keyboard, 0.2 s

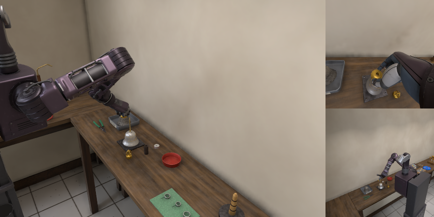R -189 605 1111, 0 93 36, 100 0 -1, 15, tips 12 20 104, 13 58 105, 5 38 53, -8 35 48, -18 35 43. Base. Camera 768, 1 46 89, 100 -1 0

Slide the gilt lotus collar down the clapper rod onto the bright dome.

> d18 r16 s13 e2 x15 thumb 1 -2 1 index 0 2 1 ring 0 1 -1
